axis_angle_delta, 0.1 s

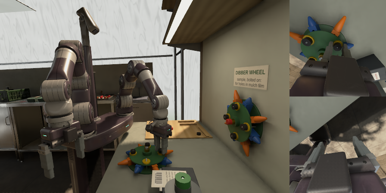R 230 -402 147, 1 0 -100, 0 -100 0, 94. L 424 -72 59, -1 0 -100, 92 -39 -1, 32. Base. Camera 634 -662 403, -43 89 -15, 90 43 -4

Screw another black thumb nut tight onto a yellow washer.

right position: 0.0 0.0 0.0
left position: 0.0 0.0 0.0; rotation: 0.01 -0.01 1.00 29.0
base: 0.0 0.0 0.0
